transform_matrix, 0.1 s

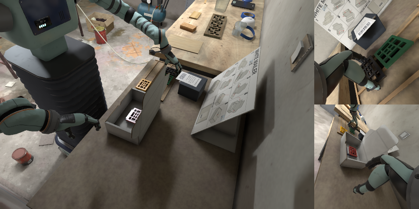R 468 -271 151, 8 12 -99, 56 82 14, 66, tips 13 0 104, 17 79 105, 3 79 105. L 508 338 25, -1 0 -100, -100 -6 1, 74, tips 13 3 105, 18 -85 106, 3 -84 105. Base. Camera 810 -451 665, -28 60 -75, 87 49 6
right matrix: -0.826 0.558 0.079 0.468 0.564 0.817 0.118 -0.271 0.001 0.142 -0.990 0.151; gripper: 0.066; thumb: 0.013 0.000 0.104; index: 0.017 0.079 0.105; middle: 0.003 0.079 0.105
left matrix: 0.058 -0.998 -0.005 0.508 -0.998 -0.058 0.003 0.338 -0.003 0.005 -1.000 0.025; gripper: 0.074; thumb: 0.013 0.003 0.105; index: 0.018 -0.085 0.106; middle: 0.003 -0.084 0.105
base: 0.000 0.000 0.000

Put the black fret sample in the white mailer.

right index: 0.018 0.078 0.106
left matrix: 0.058 -0.998 -0.006 0.509 -0.998 -0.058 0.003 0.337 -0.003 0.005 -1.000 0.037; gripper: 0.059; thumb: 0.013 -0.009 0.106; index: 0.018 -0.078 0.108; middle: 0.003 -0.078 0.105
